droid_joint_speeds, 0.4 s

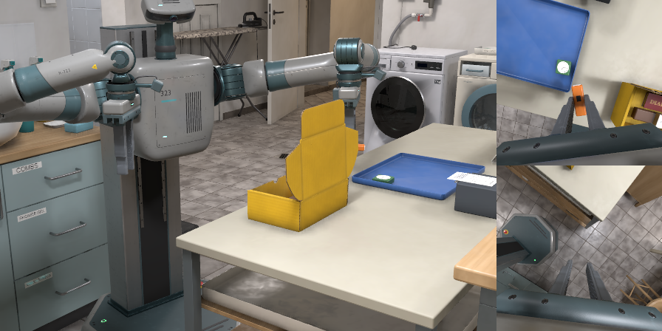R joints 110 71 -84 130 111 -105 21, 411 -367 143, 0 0 -100, 64 -77 0, 35. L joints 103 45 -85 106 -81 101 -83, 581 253 125, 4 4 -100, 57 -82 -1, 25. Torso joints 529. Base. Camera 1721 -1120 570, -73 63 -28, 66 75 0

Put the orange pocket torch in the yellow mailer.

[0.00, 0.00, 0.00, 0.00, 0.00, 0.00, 0.00, 0.73, -0.06, -0.54, 0.03, -0.27, -0.04, -0.06, -0.29, 0.93, 0.000, 0.000, 0.000, 0.000]
